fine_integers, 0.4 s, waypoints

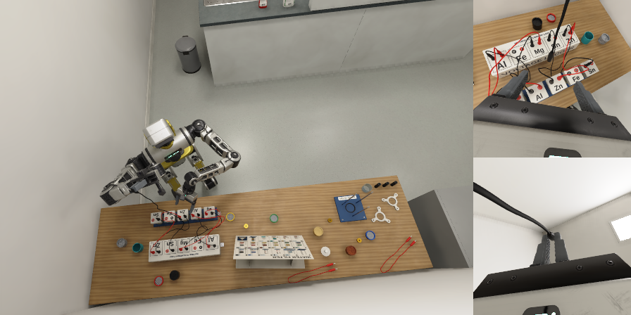R 422 -192 1571, 49 -43 76, 36 89 28, 11. L 407 -112 1042, 27 -58 -77, -91 -42 0, 90. Base. Camera 907 4 2467, -37 20 -91, 56 82 -5
42215,-19180,157140,3960,5942,-2698,1090,40671,-11249,104250,22337,-14248,8107,9033,0,0,0

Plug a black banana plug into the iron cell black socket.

42212,-19181,157147,3961,5937,-2696,0,40671,-11257,104241,22336,-14248,8107,9033,-1,-1,-5
